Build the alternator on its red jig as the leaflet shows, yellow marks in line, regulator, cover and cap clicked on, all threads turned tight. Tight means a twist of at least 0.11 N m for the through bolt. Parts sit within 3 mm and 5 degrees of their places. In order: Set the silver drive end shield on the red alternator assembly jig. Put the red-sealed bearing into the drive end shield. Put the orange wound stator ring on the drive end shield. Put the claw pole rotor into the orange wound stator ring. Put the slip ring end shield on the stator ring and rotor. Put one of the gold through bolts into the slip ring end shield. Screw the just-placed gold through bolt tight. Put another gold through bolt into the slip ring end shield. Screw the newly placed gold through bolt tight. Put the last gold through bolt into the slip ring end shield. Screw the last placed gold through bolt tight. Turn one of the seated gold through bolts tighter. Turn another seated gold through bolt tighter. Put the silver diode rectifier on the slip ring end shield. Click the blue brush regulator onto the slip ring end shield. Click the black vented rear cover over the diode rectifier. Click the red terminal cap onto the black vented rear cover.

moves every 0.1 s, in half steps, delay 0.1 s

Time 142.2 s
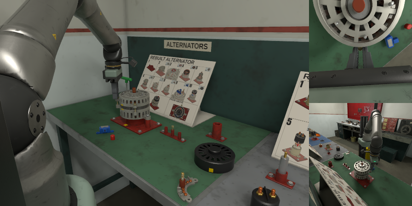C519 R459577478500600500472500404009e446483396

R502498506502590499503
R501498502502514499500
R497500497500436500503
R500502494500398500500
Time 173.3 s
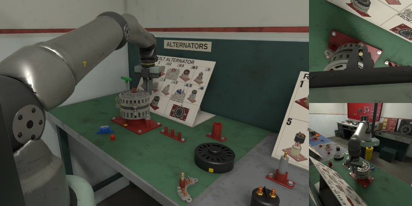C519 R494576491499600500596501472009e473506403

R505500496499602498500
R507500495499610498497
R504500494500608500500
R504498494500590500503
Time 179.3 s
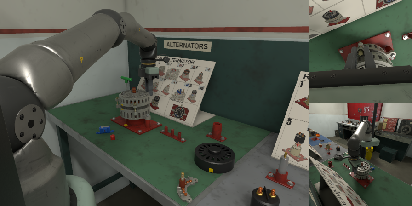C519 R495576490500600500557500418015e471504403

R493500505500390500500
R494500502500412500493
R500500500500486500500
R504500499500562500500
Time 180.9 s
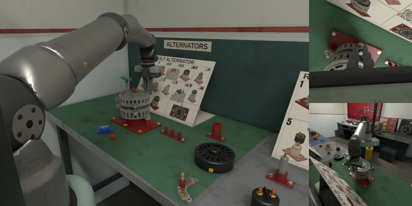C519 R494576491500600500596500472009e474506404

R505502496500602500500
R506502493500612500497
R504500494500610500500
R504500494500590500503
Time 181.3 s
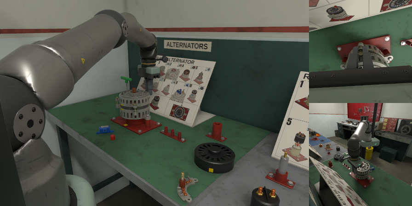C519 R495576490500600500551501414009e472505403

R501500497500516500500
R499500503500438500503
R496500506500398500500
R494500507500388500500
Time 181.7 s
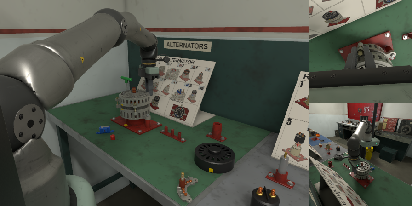C519 R495576490499600500556501417015e472504403

R495500504499392498500
R496500501500410500493
R498500501500484500500
R504500499500564500500
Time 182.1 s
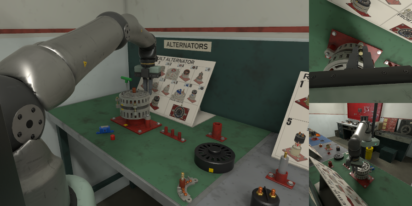C519 R494576491499600500596501473010e473506403

R505500496500602500500
R507500495500612500497
R504500494500608500500
R504500494500590500503
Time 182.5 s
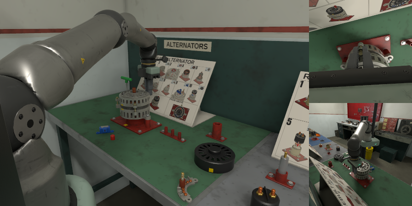C519 R495576490499600500551501414009e472505403

R501500497500516500500
R499500503500436500503
R496500506500398500500
R494500507499388498500
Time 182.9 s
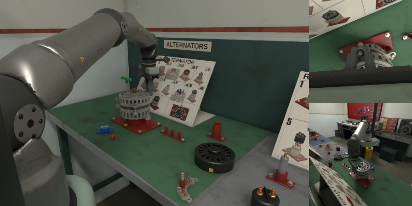C519 R495576490499600500557501418015e472504403

R495500504499392498500
R496500501500412500493
R500500500500484500500
R504500499500562500500
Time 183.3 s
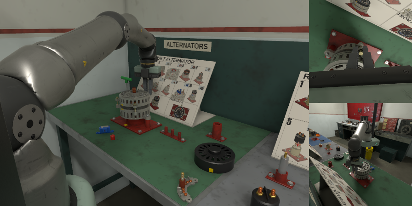C519 R494576491500600500596500472010e473506403

R506500498500602500500
R505500496500612500497
R504500494500608500500
R504500494500588500503
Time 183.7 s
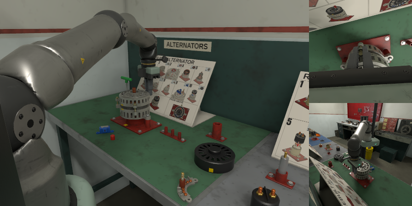C519 R495576490500600500551500414009e472505404

R501500497500516500500
R499500503500438500503
R496500506500398500500
R496500506500390500500
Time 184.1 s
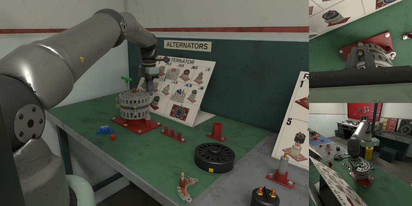C519 R495576490500600500557500418015e472504403

R495500504500402500500
R496500501500420500500
R496500501500454500500
hold
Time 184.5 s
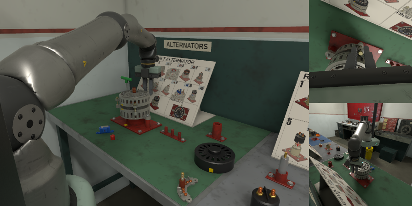C519 R494576491499600500596500472015e473506403

R500500500500498500500
hold
hold
R502500499500534500493
R504500499500570500500
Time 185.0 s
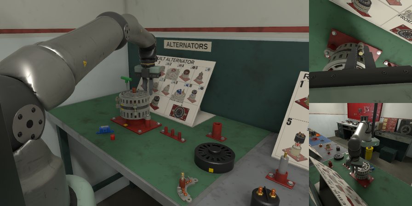C519 R494576491499600500597501474015e473506403

R505500496500594500500
R505500496500606500500
R504500494499608498497
R502498495499590498500
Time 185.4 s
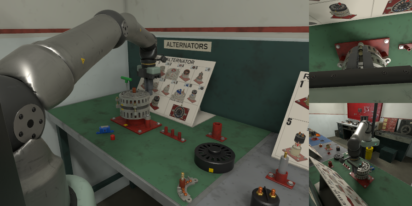C519 R495576490500600500551500414009e471504403

R502498499500514500503
R499498503500436500506
R497500503500400500500
R495502504498388501500
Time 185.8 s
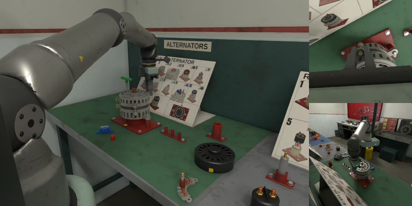C519 R495576490500600500548500412015e471504403

R495500504498390501500
R495500504500410500493
R498500501500486500500
R504500499500564500500
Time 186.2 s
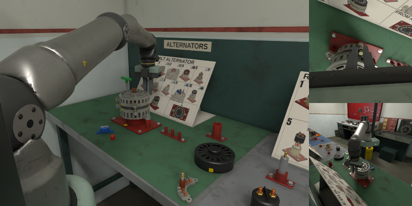C519 R494576491500600500596500472010e473506404

R505500496500602500500
R504500494500612500497
R504500494500608500500
R502500495499588498503
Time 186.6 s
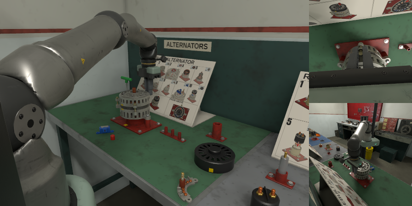C519 R495576490499600500551500414009e471504403

R501500497499514498500
R499500503500438500503
R498500505500400500500
R496500506500388500500
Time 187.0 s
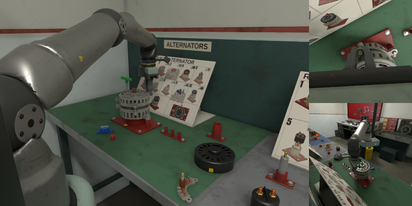C519 R495576490500600500548500412015e471504403

R493500505500390500500
R494500502500412500493
R500500500500486500500
R504500499500562500500
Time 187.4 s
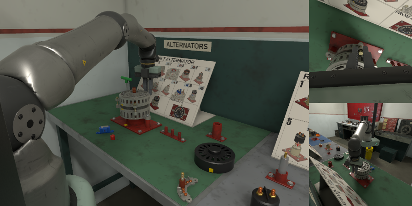C519 R494576491500600500596500472010e473506403

R505500496500602500500
R505500496500612500497
R504500494500608500500
R504500494500590500503
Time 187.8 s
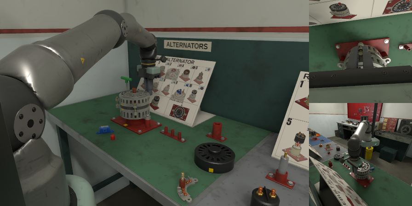C519 R495576490500600500559500420009e472505404

R501500497498514501500
R499500503500436500506
R498500505500400500500
R496498506500388500500
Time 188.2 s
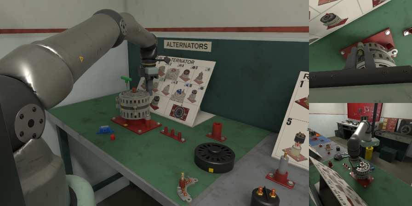C519 R495577490499600500548500412015e471504403

R493500505500390500500
R494500502500412500493
R500500500500486500500
R504500499500562500500
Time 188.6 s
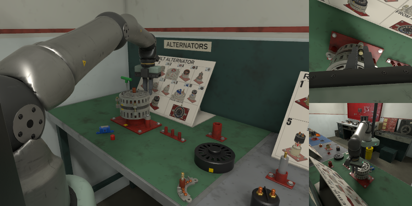C519 R494576491499600500596501472009e473506404

R505500496499600498500
R507500495499612498497
R504500494500610500500
R504500494500590500503
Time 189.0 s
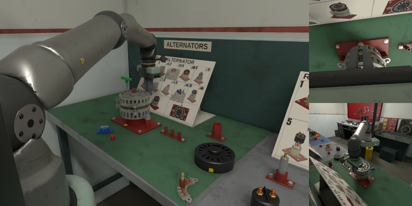C519 R495576490500600500560500420009e472505404

R501500497500514500500
R499500503500436500503
R498500505500398500500
R496500506500388500500
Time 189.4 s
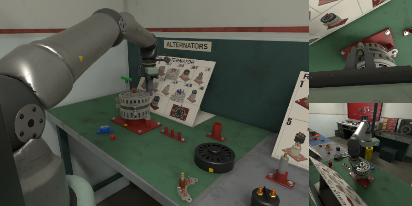C519 R495576490500600500548500412015e471504403

R493500505500392500500
R493500503500412500493
R498500501500486500500
R504500499500562500500
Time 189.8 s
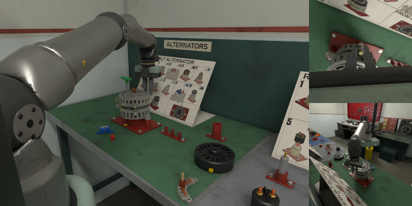C519 R494576491500600500596500472010e473506404

R505500496500600500500
R507500495500612500497e499492498
R504500494499610498500e499492498
R504500494499590498503
